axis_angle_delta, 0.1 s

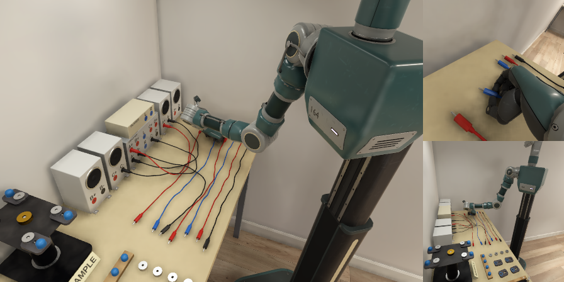R 165 -580 -3, -10 -39 -92, -97 24 0, 2, tips 17 33 106, 19 58 108, 6 43 74, -10 40 66, -22 39 60. Base. Camera 475 440 776, -22 -77 -60, -97 25 4

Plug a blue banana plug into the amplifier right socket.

position: 0.5 0.3 1.8; rotation: 0.05 0.05 1.00 1.2; gripper: 0.0; thumb: 0.1 0.4 -0.3; index: 0.0 -0.3 -0.3; middle: 0.0 0.0 -0.2; ring: 0.0 0.0 -0.2; little: 0.1 0.0 -0.3
base: 0.0 0.0 0.0
